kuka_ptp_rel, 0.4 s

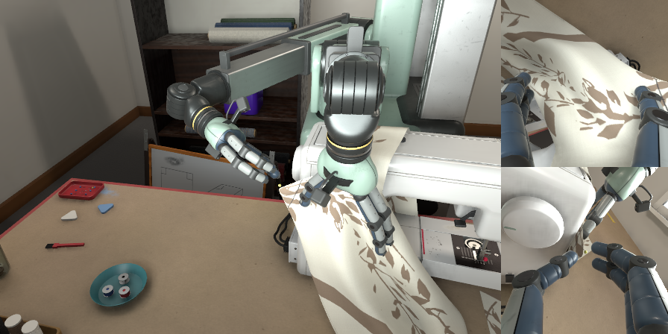R joints -61 88 262 70 -90 -34, 177 538 234, -83 45 -34, 24 83 50, 17, tips 0 -17 145, 12 16 146, -12 17 146. L joints 90 101 72 -1 -114 60, 42 600 193, -2 -22 -97, 87 -48 9, 126, tips 0 74 146, 12 -74 147, -12 -74 147. Torso joints 589. Camera 60 1096 573, 23 -84 -50, -97 -24 -4

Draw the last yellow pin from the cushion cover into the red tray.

R: PTP_REL {A1 -1.05, A2 -0.52, A3 1.0, A4 0.03, A5 1.16, A6 -0.12}
R: GRIP(17.3)
